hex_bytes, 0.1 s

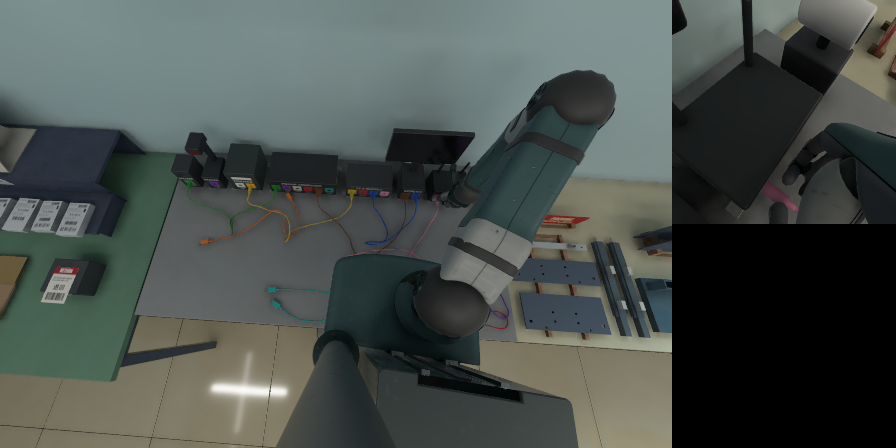R 380 870 429, -48 83 28, 87 49 3, 11, tips 16 28 106, 18 64 108, 6 43 67. Base. Head 9 69. Camera 903, 0 93 36, 100 0 0

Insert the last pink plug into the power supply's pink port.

7FA7FB7B27FC80980CE71800800800800800800800800800800800800800800
